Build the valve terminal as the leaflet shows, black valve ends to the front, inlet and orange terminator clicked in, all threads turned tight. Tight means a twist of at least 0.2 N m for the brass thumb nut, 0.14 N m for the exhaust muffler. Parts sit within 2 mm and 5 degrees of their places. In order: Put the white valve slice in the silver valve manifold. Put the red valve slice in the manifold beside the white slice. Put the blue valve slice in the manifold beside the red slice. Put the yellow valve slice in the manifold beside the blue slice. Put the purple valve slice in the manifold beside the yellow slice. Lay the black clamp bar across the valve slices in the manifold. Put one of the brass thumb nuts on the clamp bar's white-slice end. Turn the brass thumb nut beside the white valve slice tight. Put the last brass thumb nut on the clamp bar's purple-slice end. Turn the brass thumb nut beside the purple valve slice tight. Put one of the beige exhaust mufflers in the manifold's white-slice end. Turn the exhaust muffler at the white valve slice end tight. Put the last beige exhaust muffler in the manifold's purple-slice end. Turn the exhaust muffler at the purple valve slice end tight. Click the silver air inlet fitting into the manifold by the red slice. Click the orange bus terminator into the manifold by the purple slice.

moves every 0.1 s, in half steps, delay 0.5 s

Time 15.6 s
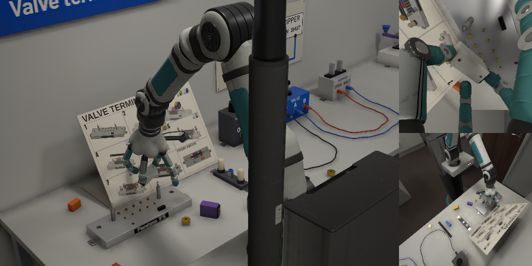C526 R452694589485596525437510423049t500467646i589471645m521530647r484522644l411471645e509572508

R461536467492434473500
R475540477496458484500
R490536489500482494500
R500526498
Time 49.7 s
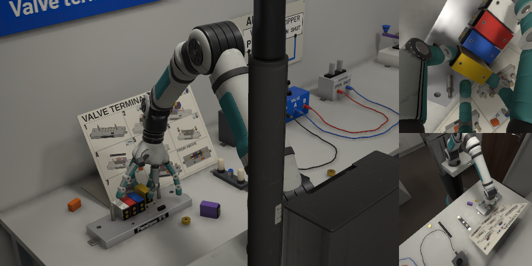C526 R453711589482597486461506592046t500467646i589471645m520530647r485520643l412471645e504587528

R502508499
R502508499
hold
hold
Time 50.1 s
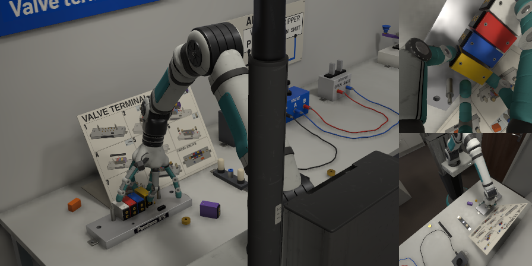C526 R453713589482597486461506592046t500467646i589471645m521530647r485520643l412471645e503587529

hold
Rt500505498m497492497
Rt500501500m499499500
Rt500499500m500501500
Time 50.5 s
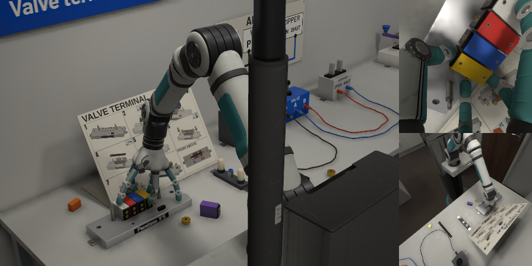C526 R453715589482597486461506592046t500467646i589471645m521530647r485520643l412471645e503588529

Rm500501500r499501500
Rt500499500m501500500
Rt500499500m501500500r499502500
Rt500495500i504499498m503503500r496506501l496499498
Rt500493500i513496493m504504499r493510502l487496493
Rt500495500i516495491r493510502l485495492
R500496498i513496492m501500500r495507502l483494490
R500490498i512496491r497504501l490497493
R502476499i509497493m499498500l491497493
R504454499
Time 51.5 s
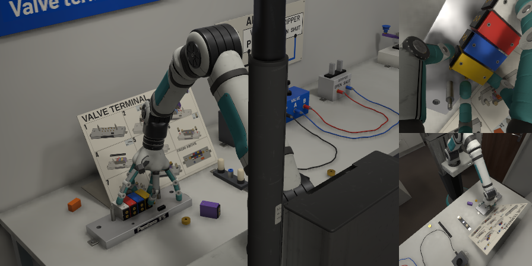C526 R453715589482597486461506592055t500463647i590471644m523533647r483523644l410471644e503588530

R517434498506494500500t500497500i503499497m501501500r497503501l496499496
R547422494521484499500r497503501
R576426486533472498500t500497500i501499499l499500499
R602448483539460493500i504499496m501501500r499502500l496499496
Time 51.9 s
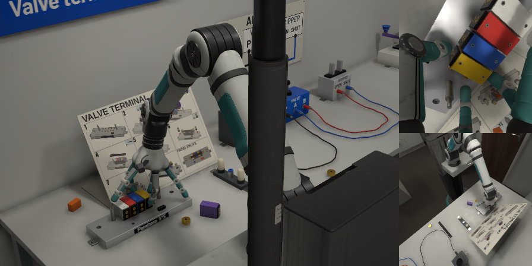C526 R453714589482597486461506592065t500459647i607465634m525534647r477532646l393465634e503588529

R616478482529452491500i504499496l496498496
R619506487497448489500
R612530492470452488500i503499497
R596554496461460490500i502499498
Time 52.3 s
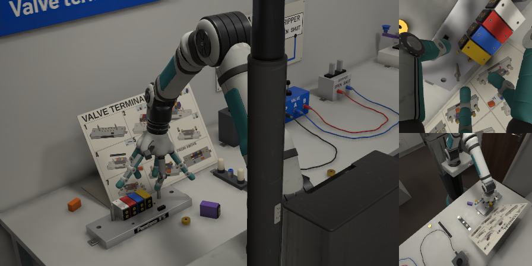C526 R459699589483598495454496588070t500457647i610465632m525535647r475534647l390465632e508580521

R575564497467470493500
R549560496481484495500i502499498
R526544494492494498500
R512528495
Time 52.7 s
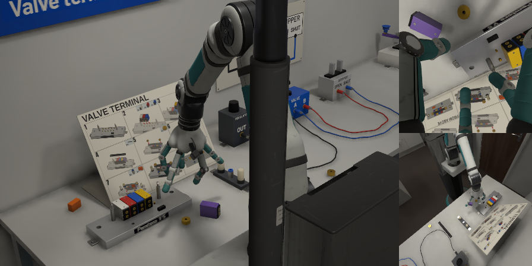C526 R484696585489599500425492565072t500456647i611465631m526535647r474536647l388464630e519571509

R507514498
hold
hold
R500500500
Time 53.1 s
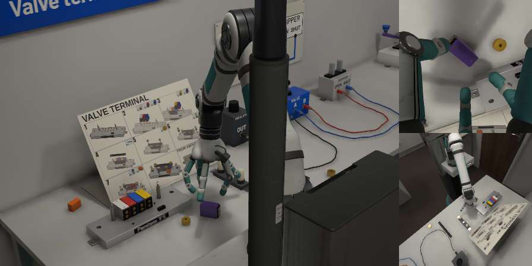C526 R498709584495598479414506550072t500456647i612464630m526535647r474536647l388463630e520578524

hold
R500502498
R500508498
R500518498
R500530500
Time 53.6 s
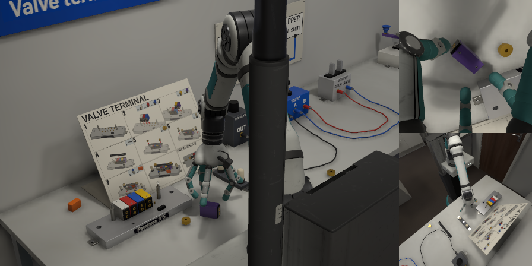C526 R499712584495597478414507550072t500456647i613463629m526535647r474536647l388463630e520580526

R500536500500500498500t500503500m498498500r502497500l499500499
R502530500t500506500m496495500r504495500
R502516499t500509500m494492500r506492500
R500506498t500505500m499499500r502497500
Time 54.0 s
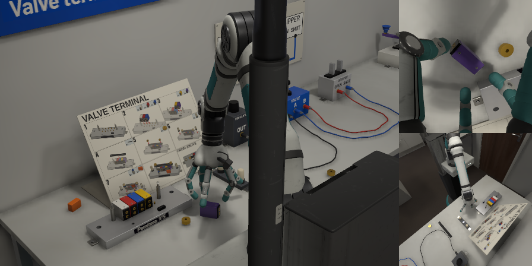C526 R499713584495597478414507550072t500456647i613463629m526535647r474536647l388463630e520581527

Rt500504499i499500501m498497499r503496499l499500499
R500498498t500506498i496501503m497495498r503496498l502501501
Rt500509497i493502506m495492497r505494497l505502504
Rl506502505
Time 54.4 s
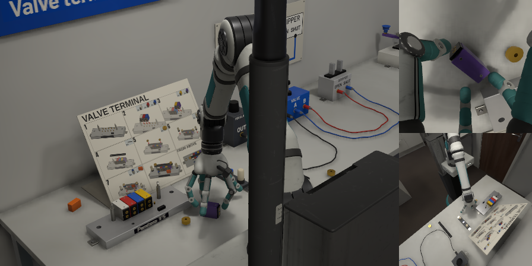C526 R499720584496597478414508550067t500459647i613463629m524534647r475534647l389464631e519584531

Rt500508497i494502505m494491497r503495498l505501503
Ri494502505l502501502
Ri494502505m495490497r501498500l501500501
R502496499i494502504
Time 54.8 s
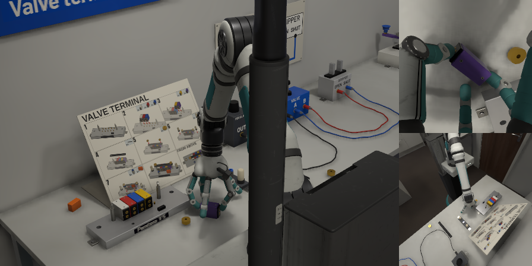C526 R499721584496598478414507550056t500465646i612464630m522530646r479528646l391465632e519584531

R502490499
R500480498
R500464500t500508498i496501502m495489497r501499500
R496442501502502500500i495502503
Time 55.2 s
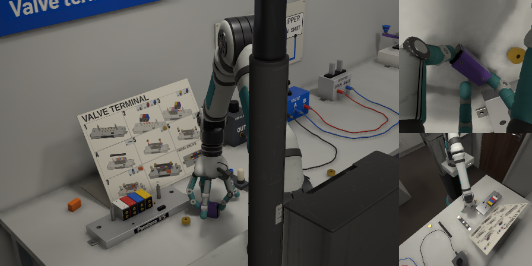C526 R499721584496598478414507550049t500467645i604466636m520531646r483522643l400468640e519584531

R487416503504506501500
R472402503510510502500i496502502m495488496
R450402508524518504500
R431416513531528506500
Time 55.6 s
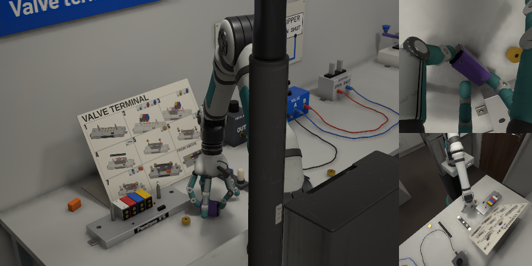C526 R499719584496598478414507550049t500467645i598468641m520531646r484522644l401468640e519583530

R413438517529536507500i497501501
R406466521514538508500
R409492526492534506500
R419516525474530506500
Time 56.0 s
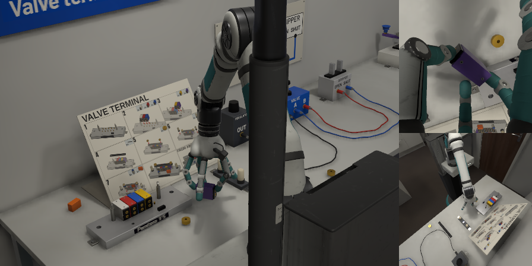C526 R496703585494598483416504554048t500467646i593470643m520531647r485521644l401468640e521576520

R430534521468524502500
R446546517473518501500
R465556509483512502500
R481558503493508502500
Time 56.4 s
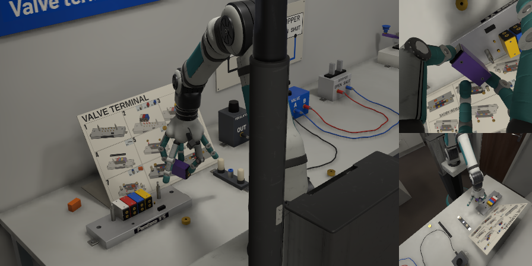C526 R477689589488599504432489573048t500467646i590471645m520530647r485521644l401468640e518571509

R492550500
R500538500
R502524500
R502512499
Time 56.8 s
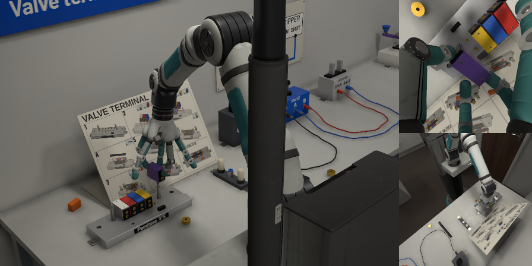C526 R461696594487598486448505585048t500467646i589471645m520530647r485521644l401468640e509582524

hold
Rm496487496
hold
hold
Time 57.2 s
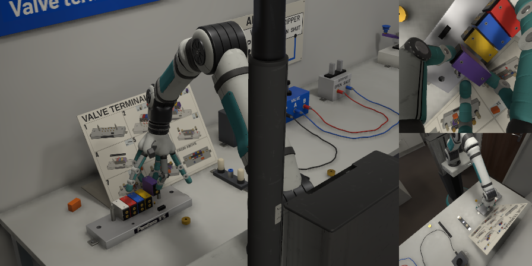C526 R458707594485598483451507587048t500467646i589471645m520530647r485521644l401468640e505588530

hold
hold
hold
R504498499
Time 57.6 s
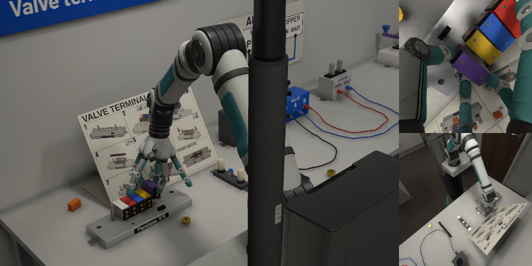C526 R458709594485598484451507587048t500467646i589471645m521530647r485521644l401468640e505588531

hold
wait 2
R500498498
R499502498
R497506497500502502500
